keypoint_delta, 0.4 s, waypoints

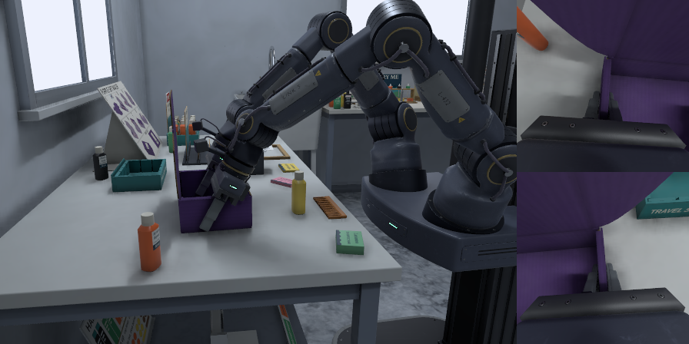R -152 332 1023, -50 86 -9, -18 0 98, 13. L -112 333 804, -48 87 -8, -18 -1 98, 13. Base. Camera 353, 0 27 96, 100 0 0

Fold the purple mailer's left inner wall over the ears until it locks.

R501507501497498503499498494 L499495500495496482491495507 B500500500
